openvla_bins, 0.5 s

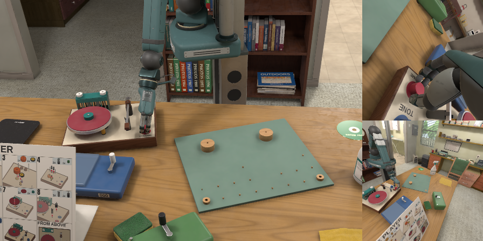R -126 22 1488, -15 80 58, -9 57 -82, 27, tips 15 25 124, 24 66 125, 6 67 125. Base. Camera 924, -6 -82 -57

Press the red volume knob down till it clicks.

127 113 124 127 145 128 101 129 122 128 128 136 129 128 134 128 128 128 128
